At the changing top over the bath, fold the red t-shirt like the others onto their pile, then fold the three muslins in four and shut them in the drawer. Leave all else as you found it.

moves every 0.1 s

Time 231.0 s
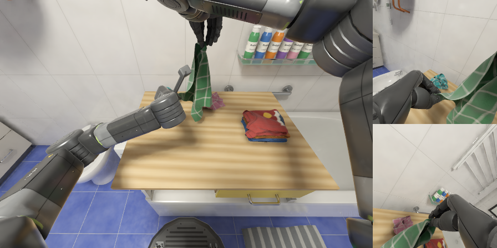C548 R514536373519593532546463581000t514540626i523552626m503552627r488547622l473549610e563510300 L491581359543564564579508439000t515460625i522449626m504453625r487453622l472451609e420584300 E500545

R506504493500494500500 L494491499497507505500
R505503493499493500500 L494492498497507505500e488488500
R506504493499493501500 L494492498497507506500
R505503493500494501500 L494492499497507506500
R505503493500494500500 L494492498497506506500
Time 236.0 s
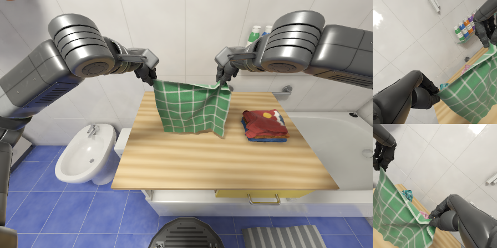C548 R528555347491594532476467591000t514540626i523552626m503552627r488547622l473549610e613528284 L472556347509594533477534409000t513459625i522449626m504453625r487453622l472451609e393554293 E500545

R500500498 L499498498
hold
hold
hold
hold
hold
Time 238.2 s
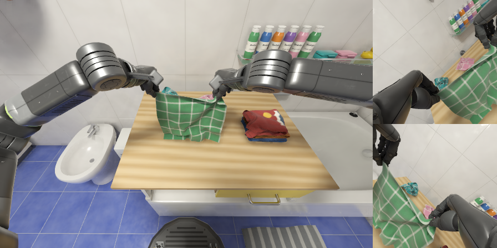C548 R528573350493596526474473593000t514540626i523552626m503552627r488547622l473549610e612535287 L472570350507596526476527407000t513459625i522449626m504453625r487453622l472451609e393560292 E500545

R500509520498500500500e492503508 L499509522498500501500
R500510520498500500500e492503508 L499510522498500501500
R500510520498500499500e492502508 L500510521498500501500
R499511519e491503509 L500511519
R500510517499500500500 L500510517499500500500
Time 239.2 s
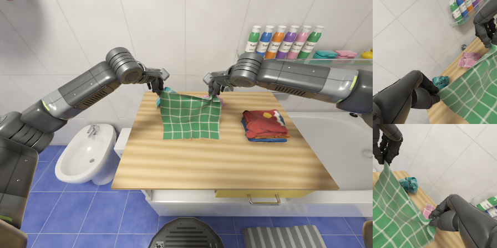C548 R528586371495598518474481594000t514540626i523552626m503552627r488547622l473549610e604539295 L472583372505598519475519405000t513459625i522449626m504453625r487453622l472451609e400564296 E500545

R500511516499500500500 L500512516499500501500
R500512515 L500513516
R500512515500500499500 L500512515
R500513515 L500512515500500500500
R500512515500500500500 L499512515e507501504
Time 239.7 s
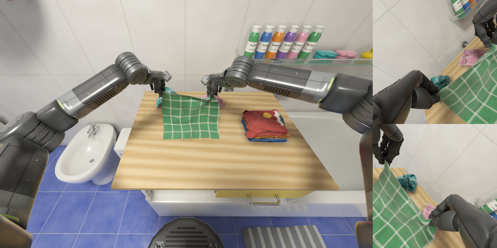C548 R528593379495598517473482595000t514540626i523552626m503552627r488547622l473549610e599543298 L472590380504598517475518405000t513459625i522449626m504453625r487453622l472451609e405566298 E500545

R500513514 L500512515
R500513513e490504506 L499511514
R500510512e490503506 L500510512
R500508510 L500509510
R500508507 L500508507
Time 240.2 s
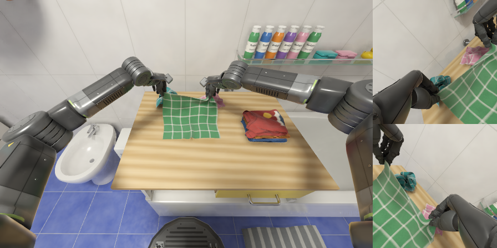C548 R528599386495598517473483595000t514540626i523552626m503552627r488547622l473549610e595546301 L472597387504598517474517405000t513459625i522449626m504453625r487453622l472451609e409568300 E500545

R500505506 L500505506
R500503504 L500503503
R500501502 L500501502
hold
L500499499
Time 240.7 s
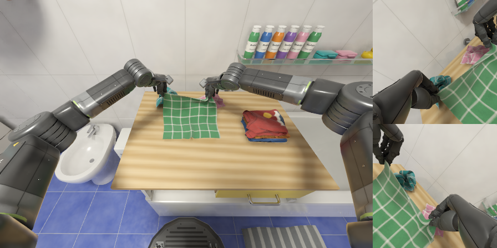C548 R528601388495598517473482595000t514540626i523552626m503552627r488547622l473549610e593547302 L472599389505598517475518405000t513459625i522449626m504453625r487453622l472451609e410568301 E500545

hold
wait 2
R500501499 L499500499
R500503499500499499500 L499503499501500500500
R500508498500498499500 L499507498503500499500
R500511498501497499500 L500510497504500499500
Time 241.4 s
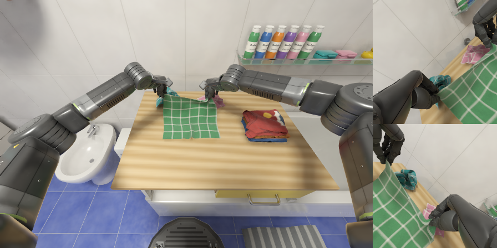C548 R528604388496598517472483594000t514540626i523552626m503552627r488547622l473549610e593548302 L471601389505598520475520405000t513459625i522449626m504453625r487453622l472451609e409570300 E500545

R500515498501496498500 L500513496505501498500
R500514497501494497500 L500514495506501498500
R500512495501493497500 L499512493507501498500
R500508492501493498500 L499507490507501498500
R500504488501493497500 L499504485507501498500
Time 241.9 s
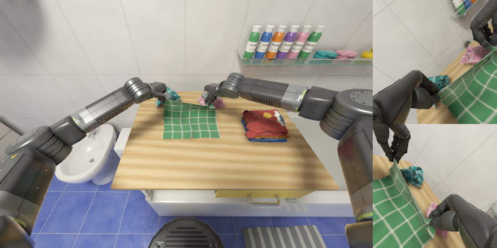C548 R528610386498598518461482590000t514540626i523552626m503552627r488547622l473549610e594551301 L471607387509595530474531409000t513459625i522449626m504453625r487453622l472451609e405576295 E500545

R500502485501493497500 L499503481508501498500
R501501482502492497500 L500503479508502498500
R500502481501492498500e510497494 L500503478507502498500
R500503482501492497500e508497495 L500503478506502498500
R500504483501493497500e508498495 L499505479506501498500
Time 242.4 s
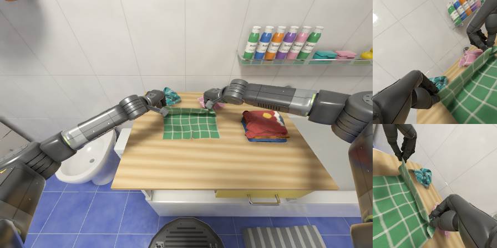C548 R528612378500598521448483584000t514540626i523552626m503552627r488547622l473549610e599551299 L472609377513590541473543414000t513459625i522449626m504453625r487453622l472451609e397583287 E500545

R501507483502493498500 L499508480505501498500
R501508484502492498500 L500509481505502498500
R501509484501492498500 L500510481505502498500e491510485
R500510484501492498500 L499512481505501498500
R500511484502492497500 L499513482504501498500
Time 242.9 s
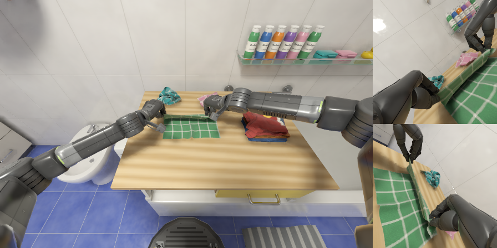C548 R528617370501597523436482575000t514540626i523552626m503552627r488547622l473549610e604552296 L472614368517585549473552419000t513459625i522449626m504453625r487453622l472451609e392589279 E500545

R500511485502492498500 L499514482504501499500
R501512485501493499500 L500514482504501499500
R501513486500493499500 L500515482503501499500
R501514486500493499500 L500516482503500499500
R501514487500493500500 L500517483503500499500
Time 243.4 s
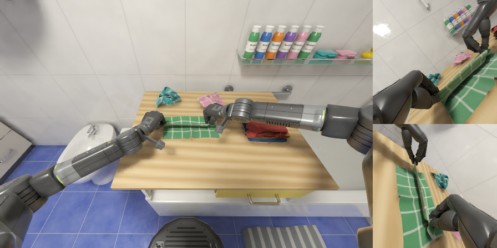C548 R528624363500597525427483566000t514540626i523552626m503552626r488547622l473549610e607555294 L472622359519582554473557423000t513459625i522449626m504453625r487453622l472451609e390596270 E500545

R501515487500494500500 L500518485
R501514489499495500500 L499515487502500500500
R501512491499496500500 L499513489
R501510493500498500500 L500510492
R501507495 L500507495
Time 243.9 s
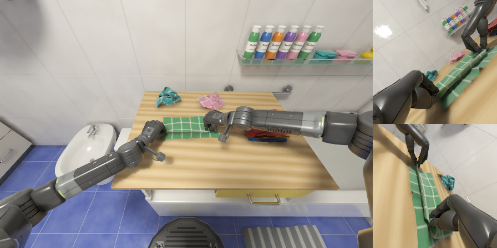C548 R528630359498597525422483561000t514540626i523552626m503552626r488547622l473549610e608558292 L472629354519581556473559424000t513459625i522449626m504453625r487453622l472451609e391602263 E500545

R501504497500499500500 L500504497
hold
R500500499 L499499499
R500500499
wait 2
Ri497489496
Rt502510497i498495498m501500499r499506501l499505500 Lt502495498i499503499m500496500r500495500l499495500
Rt501495499i499508500m500510499r499513501l497514501 Lt502505499i499490501m500488501r499487501l499488501
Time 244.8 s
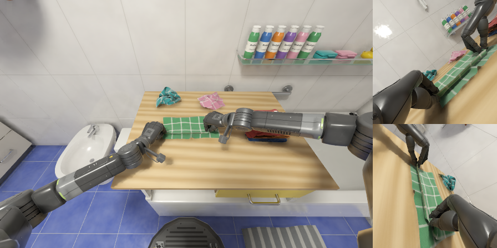C548 R528631358497597524422483560000t514540626i522553626m504552626r488548622l473549610e609558292 L472630354519581556473559424000t513459625i522449626m504452625r487453622l472450609e391603262 E500545

Rt501485498i499515500m500517499r499521500l500522500 Lt502513500i499486500m500485501r499483500l499481501
R500499499t501483498i499517498m500517499r500517499l500518500 Lt502514500i499484500m500486500r501488500l500487500
Rt500485498i499514498m500510500r501510499l502510499 Li499489497m500489500r501491499l501494499
Rt500494500i499506499r501505500l501504499 Lt500505500i500495499m500494500l501496499
Ri500501500 Lt500504500
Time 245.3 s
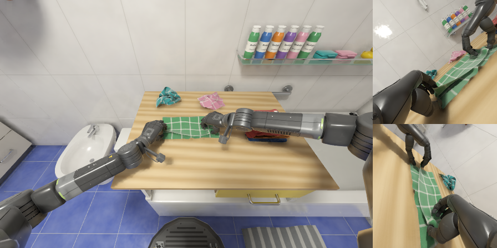C548 R528631358498597524422483560032t515523624i521571625m504570625r487568622l472571609e609558292 L471630354519581556473559424023t515471624i521433625m504434625r488435621l472434609e391603262 E500545

hold
R500499499t500501500 L500499498t499504500i500501500
R500499498 Lt499504501
Lt499504501
R500499498 L500498498t500504501
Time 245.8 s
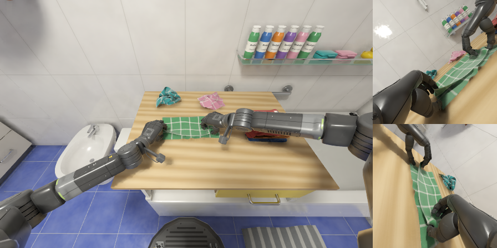C548 R528631358498597524422483560030t515524624i521570625m504570625r488570622l473572609e609558292 L472630353519581556473559424024t515472624i521433626m504433625r488434621l472431609e391603262 E500545

R500499498
Lt500504501
hold
hold
R500496499e499495501 L499498497
R499492499e501493500 L498497493
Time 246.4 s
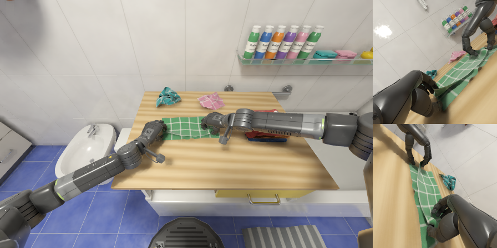C548 R528631358498597524422483560030t515524624i521570625m504570625r488570622l473572609e609558292 L471630353519581555473559424026t515474625i521433626m504433625r488434621l472431609e390603262 E500545

R499485498e501490500 L496494488e492494496
R500482497e501488500 L495491485t500500499
R500478498499500500500 L494487487498502501500t500498500
R501479497498500501500 L494487490496504502500
R502479497 L493486493494506502500t500498500
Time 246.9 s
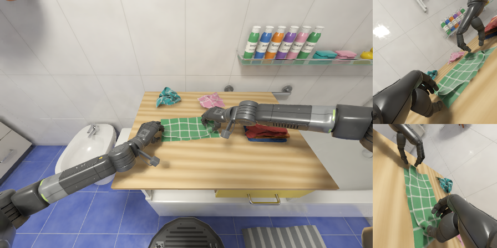C548 R528622357497597523422483560030t515524624i521570625m504570625r488570622l473572609e610552292 L469625347520583552469556423026t515474625i521434626m504433625r488433621l472431609e385597261 E500545

R504480495498501501500 L493486494494506502500m500501500
R506481493 L494485494494506503500
R507482491498500501500 L495485494494507503500
R509483491498500501500 L495485495494507503500
R510484489497500500500 L494485497494506503500
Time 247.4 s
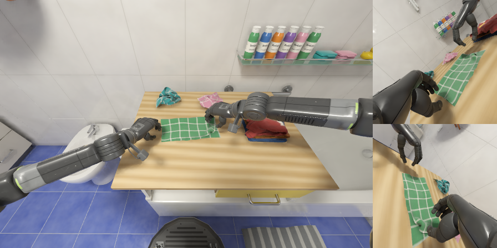C548 R532613354496598520423484561030t515524624i521570625m504570625r488570622l473572609e614546288 L465619344521589540458545421024t515473625i521434626m504434625r488433621l472431609e378584264 E500545

R511485488497500500500 L494485497494506503500
R512487487498500501500 L495485497494506503500
R513490487498500501500 L495485498495506503500
R512492487 L496486499495505502500
R509494490498500500500 L497490500496504501500
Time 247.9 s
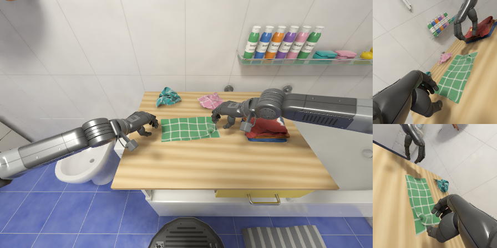C548 R538608347495599516423486562030t515524624i521570625m504570625r488570622l473572609e619543281 L463612343520593530448536422024t515473625i521434626m504434625r488433621l472431609e375573266 E500545

R506496493 L499493500498502501500
L499496499499501501500
R501499498
hold
hold
E499509
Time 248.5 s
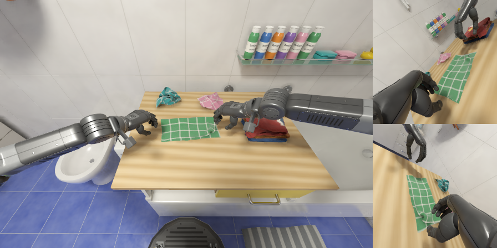C548 R539607346495599515423486562030t515524624i521570625m504570625r488570622l473572609e621542279 L463611343519594528447534422024t515473625i521434626m504434625r488433621l472431609e375571267 E500545

E499530
E500554
E500567
E500558
hold
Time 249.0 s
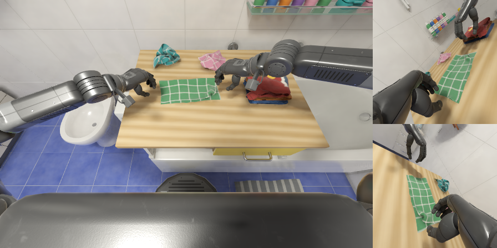C563 R539602351495599515423486562030t515524624i521570625m504570625r488570622l473572609e621537284 L462605348519594528447534422024t515473625i521434626m504434625r488433621l472431609e375566271 E500560

hold
hold
hold
hold
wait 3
Re503513498
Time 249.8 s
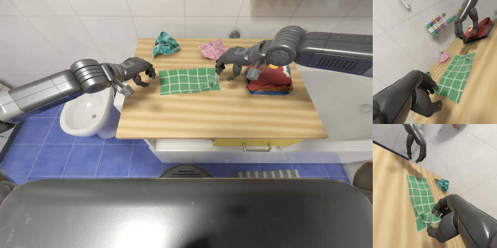C565 R539601352495599515423486562030t515524624i521570625m504570625r488570622l473572609e621536285 L462605348519594528447534422024t515473625i521434626m504434625r488433621l472431609e375565272 E500562

Re503524498
Re504528496
Re503526496
Re502528496
Re501526497
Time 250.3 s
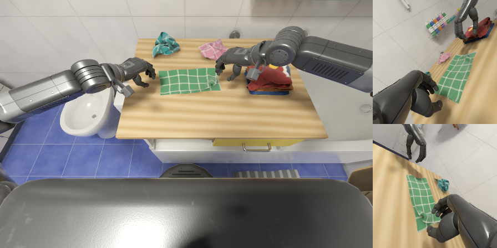C565 R539601352495599515423487562030t515524624i521570625m504570625r488570622l473572609e622549283 L462605348519594528447534422024t515473625i521434626m504434625r488433621l472431609e375565272 E500562

Re499526497
Re498526497
Re497526497
Re496527497
Re494528497
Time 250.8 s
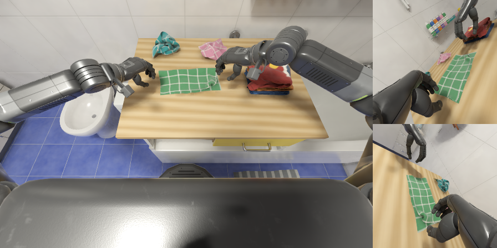C565 R539601351495599515423486562030t515524624i521570625m504570625r488570622l473572609e621563282 L462605348519594528447534422024t515473625i521434626m504434625r488433621l472431609e375565272 E500562

Re493528497
Re491528497
Re489530497
Re487531497
Re484532498
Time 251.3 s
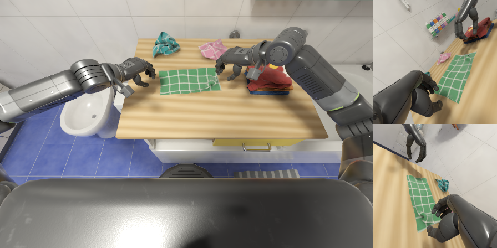C565 R539601352495599515423486562030t515524624i521570625m504570625r488570622l473572609e616578280 L462605348519594528447534422024t515473625i521434626m504434625r488433621l472431609e375565272 E500562

Re482532498
Re479532498
Rt500498500i500501500m500502500r500502500l500502500e477531498
R501499498t500497500i500502500r500503500l500503500e483522497
R503500496500500500500m500502500e494511496
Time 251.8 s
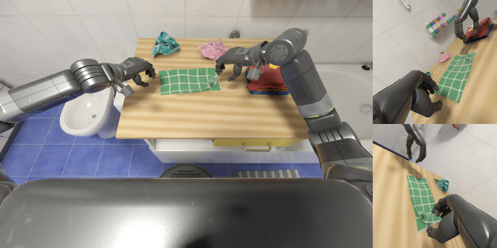C565 R539601351495599515423486562034t515522624i521571625m504571625r488572622l473574609e606593279 L462605348519594528447534422024t515473625i521434626m504434625r488433621l472431609e375565272 E500562

R506501493
R509502490500501501500
R513502486
R517504482500500502500
R520506478500500502500
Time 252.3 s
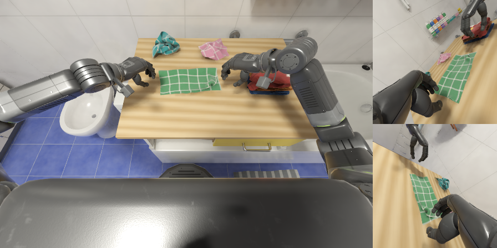C565 R545603345492598516423484562035t515521624i521572625m504572625r488573622l473575609e611593272 L462605348519594528447534422024t515473625i521434626m504434625r488433621l472431609e375565272 E500562

R523507474499501503500
R525508471499501503500
R527509470
R527509470499500502500
R527509470499501503500
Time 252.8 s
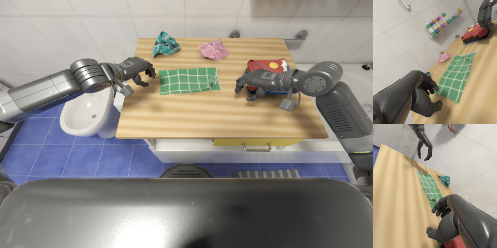C565 R558607330488598515425482564035t515521624i521572625m504572625r488573622l473575609e624588251 L462605348519594528447534422024t515473625i521434626m504434625r488433621l472431609e375565272 E500562

R525510470499501503500e518481453
R525510470499501503500e513483453
R525510470500501503500e501498450
R525511469502503504500e490510445
R526512467504506505500e478520436
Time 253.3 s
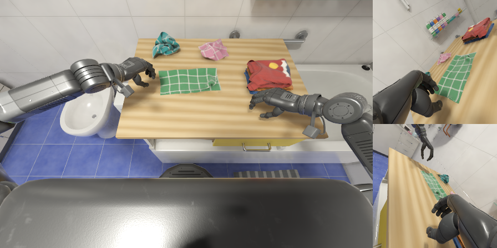C565 R571613315482597518429475566035t515521624i521572625m504572625r488573622l473575609e627585225 L462605348519594528447534422024t515473625i521434626m504434625r488433621l472431609e375565272 E500562

R528512464506508506500
R531512462507509506500
R531512461507510505500
R530513462508510506500 L500500501
R527514464508509506500
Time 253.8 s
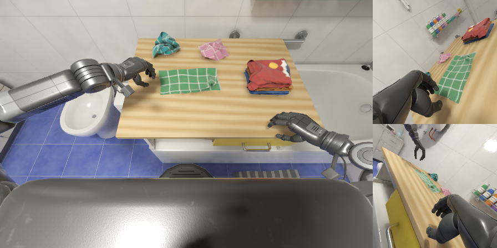C565 R586618297476591535444458571035t515521624i521572625m504572625r488573622l473575609e606593192 L462605349519594528447534422024t515473625i521434626m504434625r488433621l472431609e375565272 E500562

R524514468507509506500
R520515472507510507500
R515515477508510507500
R508515484508509506500
R503515489507510504500e466506490
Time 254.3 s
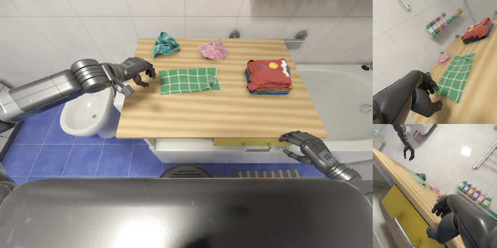C565 R594625285474582552462442572035t515521624i521572625m504572625r488573622l473575609e583598179 L462605349519594528447534422024t515473625i521434626m504434625r488433621l472431609e375565273 E500562

R499516492505512503500e467503490
R497516493504513502500
R494516495504513502500
R492517496505513501500
R490517497505513501500e458504500
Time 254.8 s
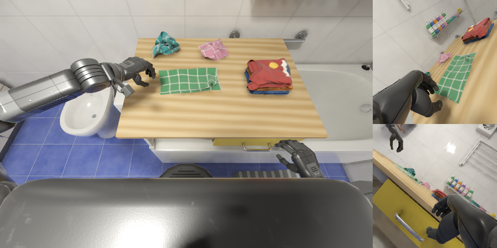C565 R592633282485576563481435573035t515521624i521572625m504572625r488573622l473575609e563601176 L462604349519594528447534422024t515473625i521434626m504434625r488433621l472431609e375565273 E500562

R489516498504511501500e468498497
R489514499503509501500e477495496
R490511499503508501500e481495497
R491509500502507501500e483497499
R493506500501504501500e489498499
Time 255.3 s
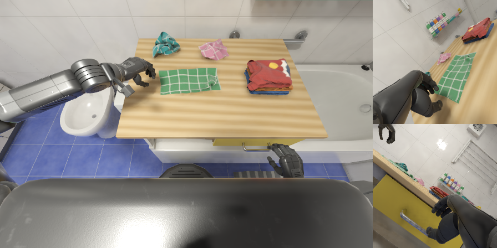C565 R587639282493572569493431572035t515521624i521572625m504572625r488573622l473575609e550600175 L462605349519594528447534422024t515473625i521434626m504434625r488433621l472431609e375565273 E500562

R496504501501503500500e495498499
R498502500e499497498
R500501500
hold
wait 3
R500500502
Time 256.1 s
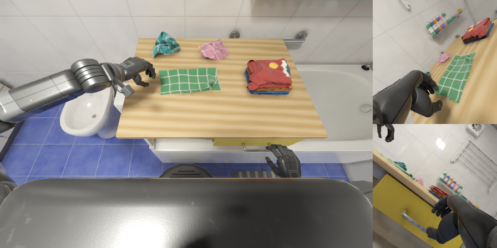C565 R587640281495572570494430571035t515521624i521572625m504572625r488573622l473575609e549599174 L462605349519594528447534422024t515473625i521434626m504434625r488433621l472431609e375565273 E500562

R500501503
hold
R501500502
hold
hold
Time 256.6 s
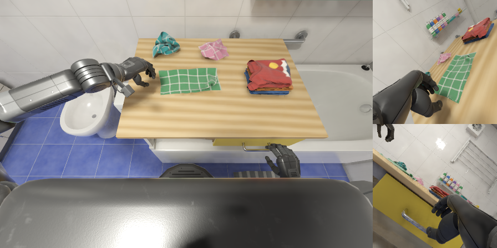C565 R587640282495572570494430571035t515521624i521572625m504572625r488573622l473575609e549599175 L462605349519594528447534422024t515473625i521434626m504434625r488433621l472431609e375565273 E500562

hold
R498502500t500502500m500499500r500498500l500498500
R495504501500501501500t500507499i500498500m500498499e498498498
R491507502500502501500t500502500i500501500m500499500e497496497
R489510502501503500500t500505499i500498500m500498500e496496497
R488511502501503500500t500498500i500499500m500500501e494497498
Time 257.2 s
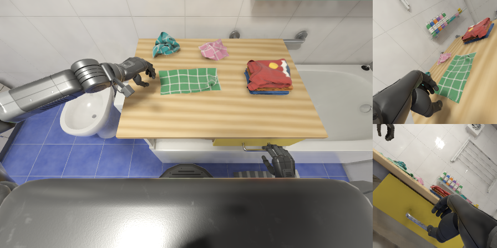C565 R584643282495571570496430571031t515525624i521571625m504571625r488571622l472573609e548598174 L462605349519594528447534422024t515473625i521434626m504434625r488433621l472431609e375565273 E500562

R490512503501503500500e495499499
R493512505500503500500t500497501e497502502
R495512506e499504504
R497512508500501500500e505505504
R499512510e511506504
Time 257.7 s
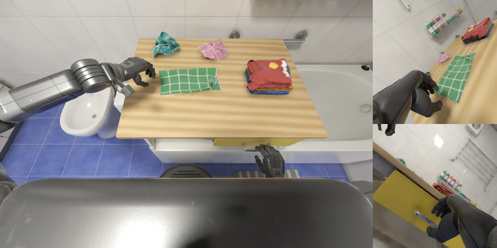C565 R580649284499571571499429571032t515523624i521570625m504571626r488571622l472573609e547600175 L462605349519594528447534422024t515473625i521434626m504434625r488433621l472431609e375565273 E500562

R499512512e515507504
R499511513e515507505
R500508512e513506505
R500505508e509504503
R501502504
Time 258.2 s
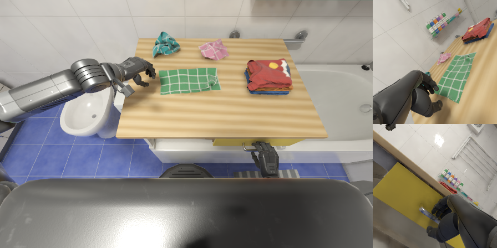C565 R579654290499570571499429570031t515523625i521570625m504569625r488571622l472573609e554603177 L462605349519594528447534422024t515473625i521434626m504434625r488433621l472431609e375565273 E500562

Rm500501500
Rm500502500
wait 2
Rt500506500i500496501m500496501r500494500l500495500
R500500502
Rt500506500i500495500m500495500r500494500l500495500
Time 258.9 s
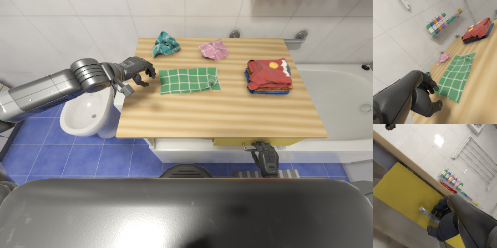C565 R579654290499570571499429570025t515527625i521567626m504566626r488567622l472570609e554603177 L462604349519594528447534422024t515473625i521434626m504434625r488433621l472431609e375565273 E500562

Rt500505500i500493500m500494500r500494500l500495500
Rt500505500i500493500m500494500r500494500l500495500
Rt500505500i500494500m500495500r500494500l500495500
Rt500505500i500493500m500494500r500494499l500495500
Rt500505500i500493500m500494500r500494500l500495500
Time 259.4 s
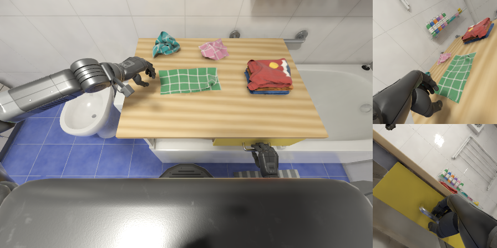C565 R579654290499571571499429571009t515534625i521558626m504558626r488558622l472562609e554603177 L462604349519594528447534422024t515473625i521434626m504434625r488433621l472431609e375565272 E500562

Rt500505500i500493500m500494500r500494500l500495500
Rt500505499i500494499m500494499r500495500l500495500
Rt500505499l500495500
Rt500507498i499494498r500495500l501494500
Rt502521492i498487495m501496498r500495500l501498500
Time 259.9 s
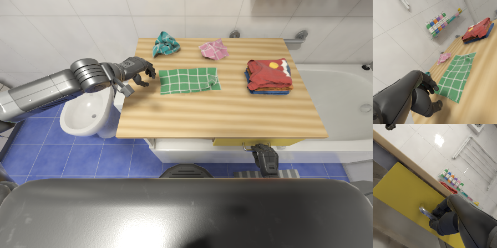C565 R579654290499571571499429571000t515539624i521552626m504551625r487552622l472557610e554603177 L462604348519594528447534422024t515473625i521434626m504434625r488433621l472431609e375565272 E500562

Rt504533483i498481491m501493496l502497499
Rt505537479i498479489m501492495r501494497l502496499
Ri499478489m500493496r502493496l501496499
R501499499
R501499497
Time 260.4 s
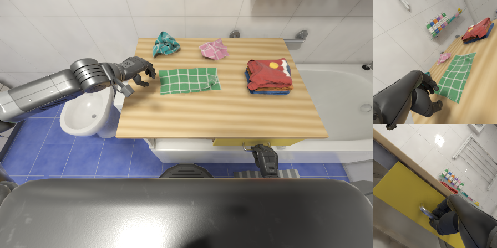C565 R579654290499571571499429571000t515542623i521551625m504546623r488548622l472557610e554603177 L462604348519594528447534422024t515473625i521434626m504434625r488433621l472431609e375565272 E500562

R501499494r501495498
R501499491l501495498
R501499487
R501499484
R501499481l501496499
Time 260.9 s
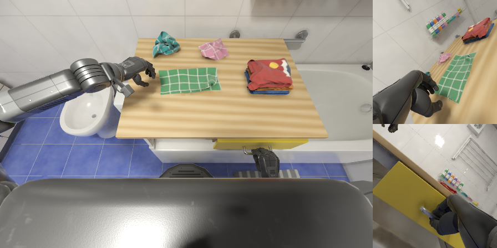C565 R579654285499571571498429571000t515542623i521551625m504546623r488548622l472557610e552601175 L462604348519594528447534422024t515473625i521434626m504434625r488433621l472431609e375565272 E500562

R501499481
R501499480
R501498480
R501498481
R501499481
